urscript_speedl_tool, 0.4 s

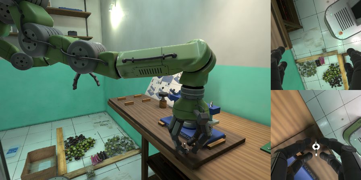R 151 261 379, -1 100 1, -100 -1 -1, 16, tips 19 -16 146, 18 16 147, -18 16 147, -18 -16 146. L -313 191 912, 13 99 -9, -97 11 -20, 126, tips 18 74 147, 18 -74 147, -18 -74 147, -18 74 147. Base. Camera 304, 0 23 97, 100 0 0

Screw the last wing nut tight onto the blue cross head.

speedl(in_tool([-0.001, 0.001, 0.002, 0.00, 0.00, 0.00]), a=5) # right
rq_move(223) # right
set_thumb([0.000, 0.000, 0.000]) # right
set_index([0.000, 0.000, 0.000]) # right
set_middle([0.000, 0.000, 0.000]) # right
set_ring([0.000, 0.000, 0.000]) # right
speedl(in_tool([-0.001, 0.002, -0.001, 0.00, 0.00, 0.00]), a=5) # left
rq_move(0) # left
set_thumb([0.000, 0.000, 0.000]) # left
set_index([0.000, 0.000, 0.000]) # left
set_middle([0.000, 0.000, 0.000]) # left
set_ring([0.000, 0.000, 0.000]) # left
set_base([0.000, 0.000, 0.000])
